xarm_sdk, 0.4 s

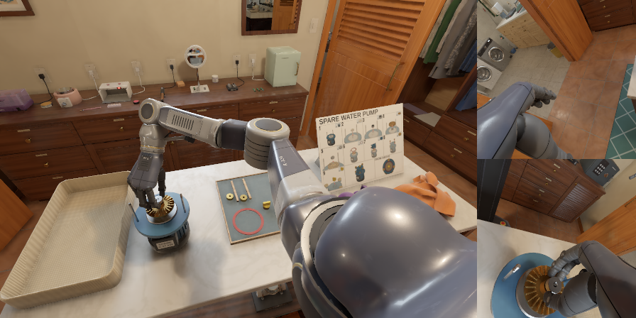R 530 -150 183, 0 0 -100, -55 84 0, 21, tips 15 28 125, 24 64 125, 6 64 125, -10 40 66, -21 39 59. L 379 442 317, 0 0 -100, -94 -35 -1, 96, tips 15 12 123, 21 -106 124, 4 -106 125, -13 -107 122, -28 -104 102. Base. Head -43 40. Camera 79 -41 662, 57 -53 -63, -68 -73 0
right.set_servo_cartesian([530.3, -150.1, 183.1, -179.8, 0.1, -146.7])
right.set_gripper_position(187)
right.move_thumb(15.3, 28.0, 124.8)
right.move_index(24.1, 63.8, 125.3)
right.move_middle(6.4, 64.4, 125.4)
right.move_ring(-9.6, 40.2, 65.7)
right.move_little(-21.4, 38.9, 59.3)
left.set_servo_cartesian([379.4, 442.1, 316.6, -179.7, 0.1, -69.7])
left.set_gripper_position(850)
left.move_thumb(15.0, 12.0, 123.1)
left.move_index(21.1, -105.7, 124.2)
left.move_middle(4.0, -106.2, 125.3)
left.move_ring(-12.5, -106.9, 121.5)
left.move_little(-28.1, -104.4, 102.2)
base.move(0.0, 0.0, 0.0)
head.move(-42.7, 40.1)

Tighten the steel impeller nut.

right.set_servo_cartesian([530.4, -149.3, 182.9, -179.8, 0.1, -146.7])
right.set_gripper_position(43)
right.move_thumb(15.1, 31.3, 123.6)
right.move_index(23.3, 59.7, 125.1)
right.move_middle(6.5, 60.3, 124.9)
right.move_ring(-9.7, 40.2, 65.8)
right.move_little(-21.2, 38.9, 59.3)
left.set_servo_cartesian([379.6, 442.4, 316.3, -179.7, 0.0, -69.7])
base.move(-0.1, 0.0, 0.0)
